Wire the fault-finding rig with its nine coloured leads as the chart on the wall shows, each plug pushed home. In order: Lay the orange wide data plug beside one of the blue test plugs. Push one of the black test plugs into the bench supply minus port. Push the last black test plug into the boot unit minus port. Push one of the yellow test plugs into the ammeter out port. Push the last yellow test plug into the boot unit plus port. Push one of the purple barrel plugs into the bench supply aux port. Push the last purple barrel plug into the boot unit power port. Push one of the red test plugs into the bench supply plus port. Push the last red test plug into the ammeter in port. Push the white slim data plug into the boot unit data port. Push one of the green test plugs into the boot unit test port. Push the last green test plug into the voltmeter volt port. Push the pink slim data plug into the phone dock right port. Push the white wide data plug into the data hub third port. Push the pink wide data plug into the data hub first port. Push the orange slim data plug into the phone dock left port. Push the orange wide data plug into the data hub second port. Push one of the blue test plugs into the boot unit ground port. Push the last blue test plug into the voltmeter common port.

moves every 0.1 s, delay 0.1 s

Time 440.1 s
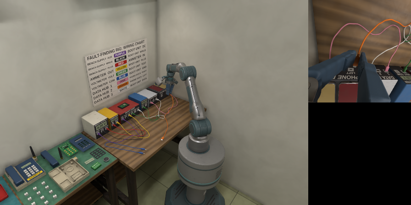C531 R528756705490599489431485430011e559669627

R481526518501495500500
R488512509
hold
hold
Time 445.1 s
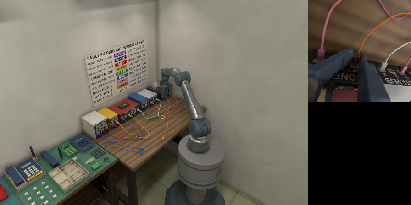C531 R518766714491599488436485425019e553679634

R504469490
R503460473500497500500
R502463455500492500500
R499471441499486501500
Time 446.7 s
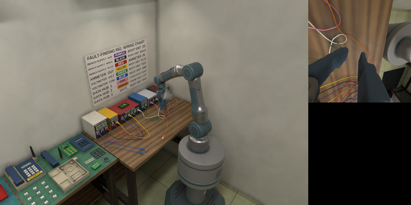C531 R519747625516596479555474420032e562640575

R499504433496468497500
R499511434497473498500
R500518436498478498500
R500528443498485499500
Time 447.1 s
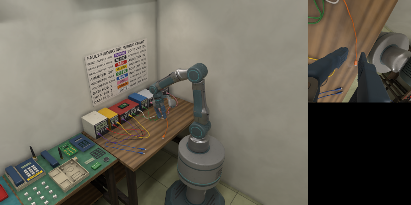C531 R518750597528595486583469454032e567638563

R499536452498492499500
R500536469498497500500
R500529484
R500516494
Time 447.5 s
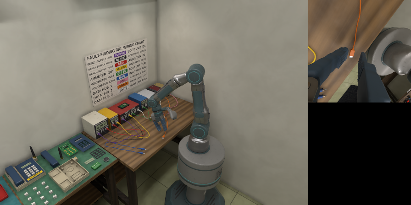C531 R518763577532594490588466467032e563638561

hold
hold
hold
hold
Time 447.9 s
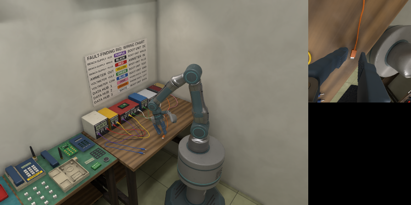C531 R518768576531594489588467467032e560639562

hold
R501500500
R501500501
hold
R501499500
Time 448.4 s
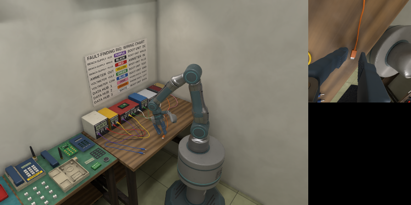C531 R518768576531594489588467467032e559639562

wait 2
R501505501500499500485
R502510502
R501513501
R501512500
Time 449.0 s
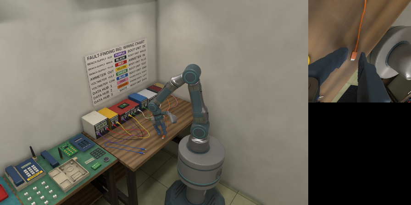C531 R518771577532594489589466468027e556640564

R501510500
R501507500
R501506500
R501505500
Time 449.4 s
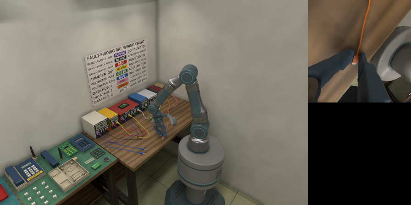C531 R518775577532594489589466468017e553641565

hold
R502503499500500500496
hold
hold
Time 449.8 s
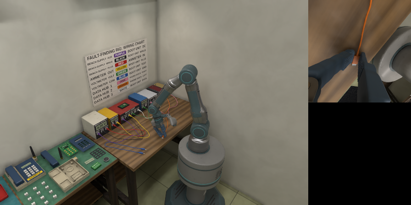C531 R518776577531595489589467468015e553641565

R502502499499500499507
R502502499500500499506
hold
R502502499500500500500
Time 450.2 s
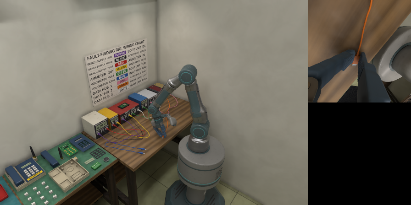C531 R518776577531594489589467468014e552641565

hold
hold
hold
hold
R502488500
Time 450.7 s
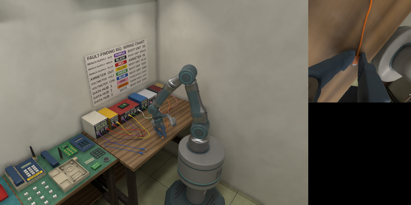C531 R518776577531594489589467468013e552641565

R502472503500501500500
R500456512500504500500
R498448524500509500500
R496451538500517499500
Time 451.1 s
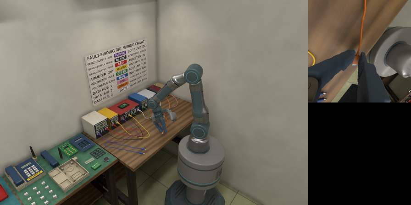C531 R518763580531594487587467464013e561639563

R495460548500525499500
R493473556500532498500
R493484561500536498500
R493493564500538499500
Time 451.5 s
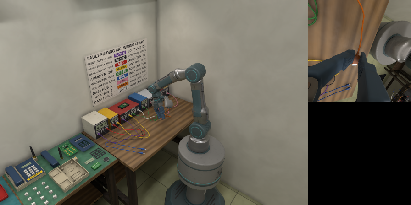C531 R515748601524594475566465434013e564638566

R493498564500538499500
R492499564500538499500
R491500565500539500500
R491500565500539500500
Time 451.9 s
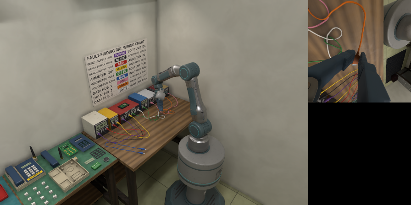C531 R510747632506593463514463408013e556645587

R492500565501539500500
R491501565501538500500
R491503566501537501500
R491508565500533501500
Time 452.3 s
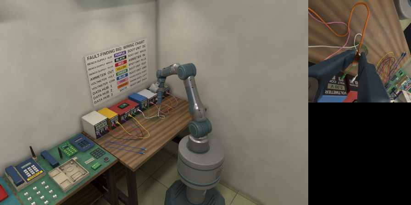C531 R507747656488593464469462413013e555650600

R492515563501527501500
R490525556501518501500
R489531546501511501500
R490528529
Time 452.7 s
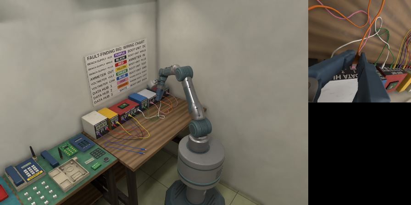C531 R503755681476592469442461429013e554661617

R493519514502502500500
R495510506
R497506502
R499503501
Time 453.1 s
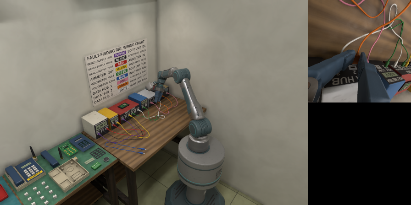C531 R500763688475593471440462430013e551669624

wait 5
R500498498
hold
hold
hold
R499499499
R498499500
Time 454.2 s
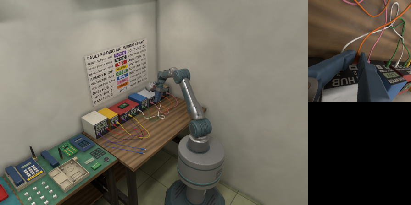C531 R500764688475593471440462430013e550670625

R498499501
R498499501
R498499501
R498498501
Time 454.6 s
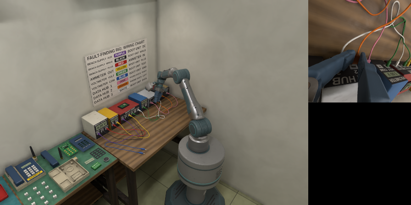C531 R499764689475593471440462430013e550670626

R498498500
R498499500
R498499500
hold
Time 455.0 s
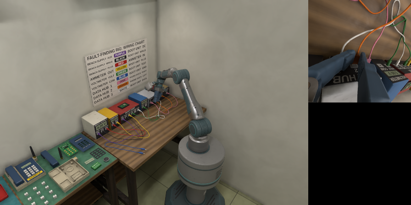C531 R499764689475593471440462430013e550671626

R500499499
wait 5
R500499499500500500504
hold
hold
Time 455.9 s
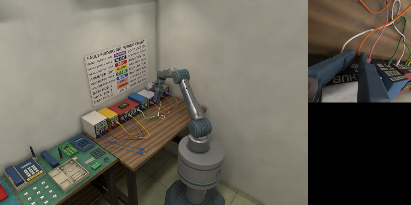C531 R499764689475593471440462430013e550671626

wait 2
R499498499
R498498500
R497498501
R496498502
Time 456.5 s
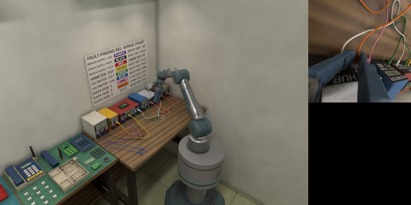C531 R498764689476593471439462430013e549672626

R495498503
R494498504
R494498504
R495498503
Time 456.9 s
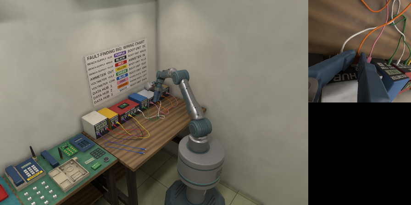C531 R497764690476593471439462430013e549673627

R495498503
hold
hold
R498498500
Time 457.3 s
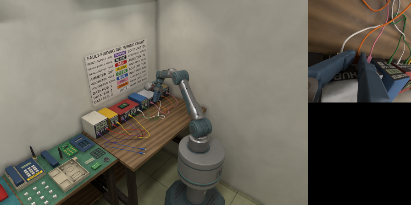C531 R497764690476592470439462430013e548674628

R501498498
hold
hold
hold
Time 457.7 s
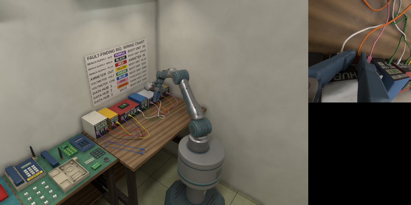C531 R497764690475593471440462430013e549672627

hold
hold
R500498499500500500514
R499497499500500500503
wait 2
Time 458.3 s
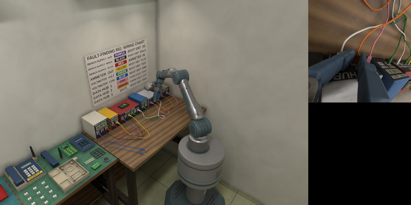C531 R497763690475593471440462430016e549673627

hold
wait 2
R501495498
R501490497
R502481496
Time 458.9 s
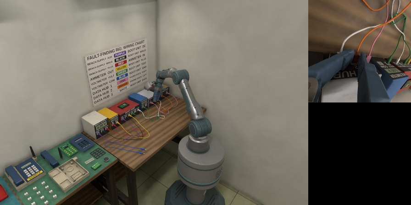C531 R497762690475593471440462430016e549672626

R501474491500499500516
R499469472500495500500
R495469452500488500500
R492476438500478500500
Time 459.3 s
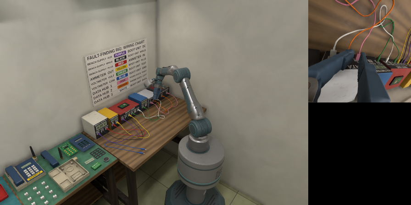C531 R497750679478593470446462425016e550663617

R492486434499469500500
R493494436499462500500
R494496441499458500500
R494497445499456500500
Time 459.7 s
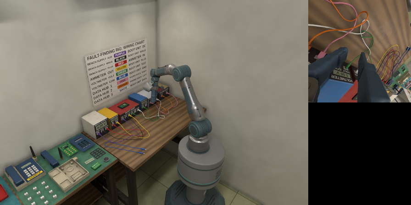C531 R494747656492593463483463409032e548656607

R495498448499456499500
R495499450499456499500
R495499451499456500500
R495499451499456500500
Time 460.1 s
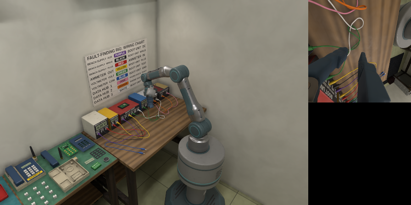C531 R491747635517593466542462417032e543652595

R495498451499457499500
R494499452499457499500
R494499453499457500500
R494499453500457500500
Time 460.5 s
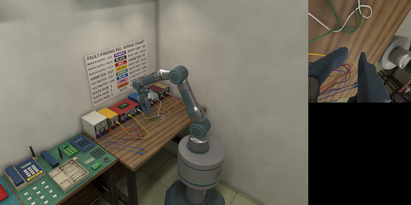C531 R489747614535592483583461460032e540648582

R494498453500457500500
R493498454500458500500
R492499454499458500500
R492499454499457500500
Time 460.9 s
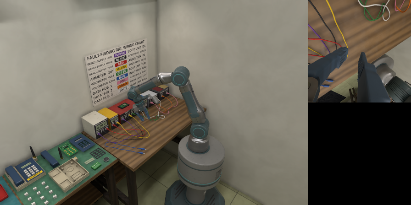C531 R485746594538592508591461517032e541645568

R492500453499457500500
R491501451500458500500
R490504447500459501500
R490510442499462501500
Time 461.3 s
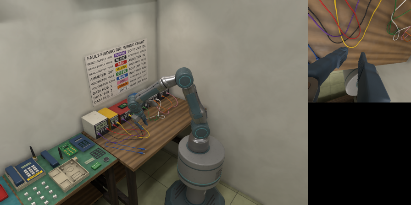C531 R481747574527592530561460568032e546642557

R490517440499468500500
R490528444499478500500
R492536452499487501500
R496536469
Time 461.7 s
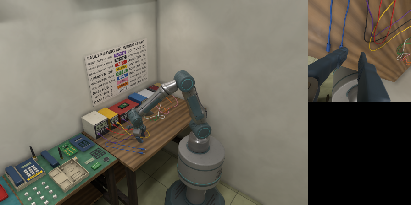C531 R476757549512592538527460587032e544643547

R499529485
R500516496498501500500
hold
hold
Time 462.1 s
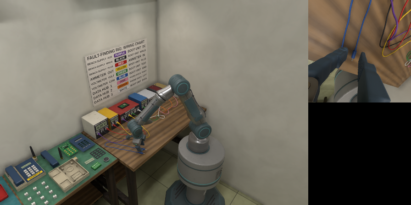C531 R475767543511592538525461589032e537647542

R502499500
R501501500500500501480
R501505500
R501510501500501500500
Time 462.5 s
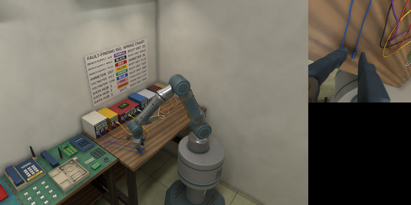C531 R475768543510592537525461589020e536647542

R501513501
R501512501
R501509500
R501507500
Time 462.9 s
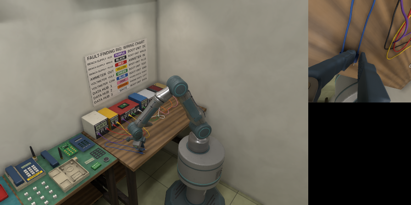C531 R475773543511592537526461588012e534649541

R501508500
R502508500
R502505501
R502504502500500500497
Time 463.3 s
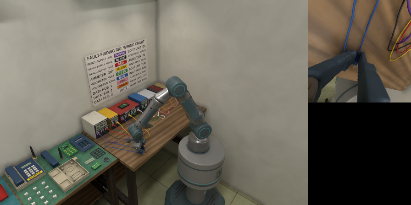C531 R475776543510592537526462589011e532650540

hold
R502504502501500499496
R502504502501500499504
hold
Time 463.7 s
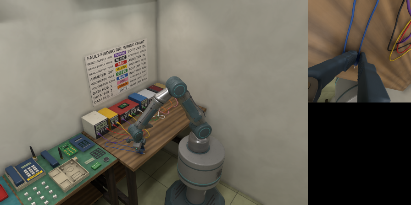C531 R475776543511592538526461588008e532650540

hold
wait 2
R505496503500502500500
R507486504499505500500
R510474506499508500500
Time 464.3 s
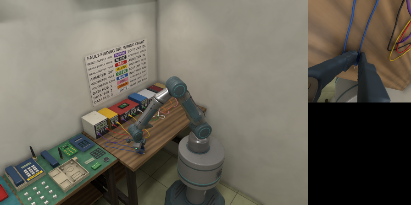C531 R476775543511592537528461588008e534649541

R513465507499511500500
R516458512499518500500
R519452518499525500500
R522452523499533500500
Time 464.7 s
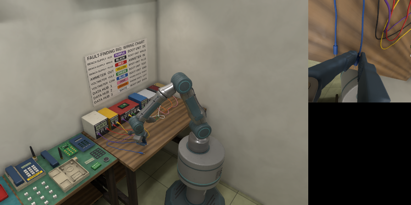C531 R481760548518593532547463580008e545643547

R523454527499538500500
R522461531499542502500
R520467532499543503500
R517473533499543505500
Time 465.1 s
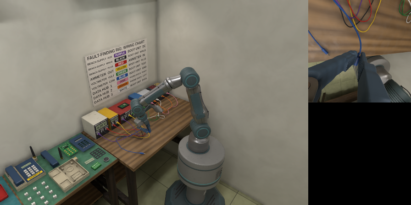C531 R490742560529594516584467543008e557639555

R514477534500543506500
R511481535500543505500
R508485536499543505500
R505489538498543504500
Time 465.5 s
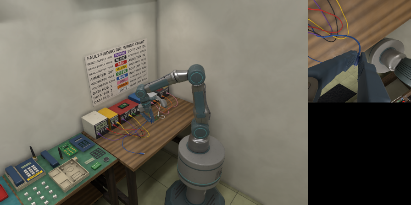C531 R495734572526597498596474491008e565638558

R502491539498542503500
R498495540498542502500
R494499540498543501500
R490503541498543500500
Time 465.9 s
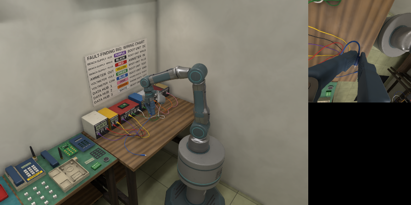C531 R496730589514597481573477436008e566638562

R486507542497542500500
R482512542496542499500
R479517543496542498500
R475523542496541496500
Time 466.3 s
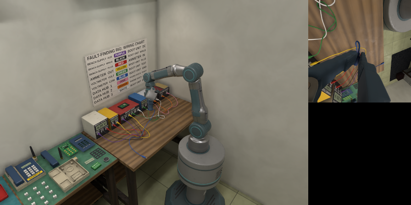C531 R490733607499596470520471406008e560640571

R473529540496539495500
R471535537497536497500
R470539534500531500500
R470540531501525501500
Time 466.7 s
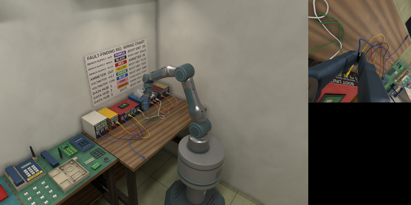C531 R478746624488594467463465414008e548646586

R470538529502519501500
R473532524502512501500
R478522517502506501500
R487511508
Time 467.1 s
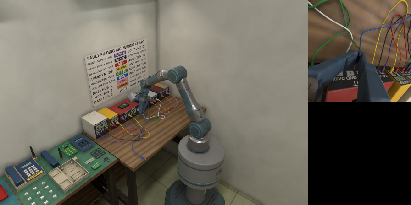C531 R466762637479594473439465428008e538655597

R495503501
hold
hold
hold
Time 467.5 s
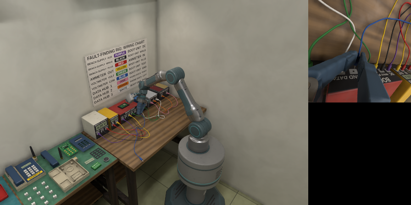C531 R463764640478594474438466429008e536657599

hold
hold
hold
hold
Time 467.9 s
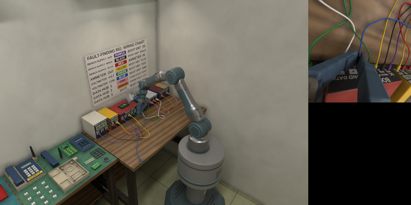C531 R462765640478594474439466429008e536657599

hold
hold
hold
R500499501505500498500
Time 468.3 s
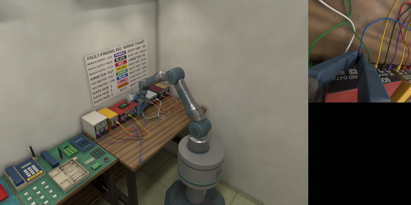C531 R462765640478594474439466429008e536657599

R500500502509499495500
R499500502512499494500
R499500502512500494500
R499499502
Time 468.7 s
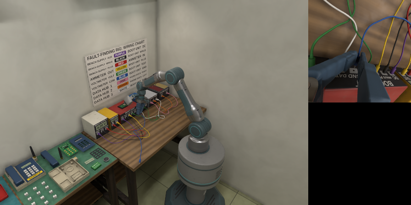C531 R462765641484598486437480425008e535656596

R498499502503500499500
R498499503
R497498502
R497498502
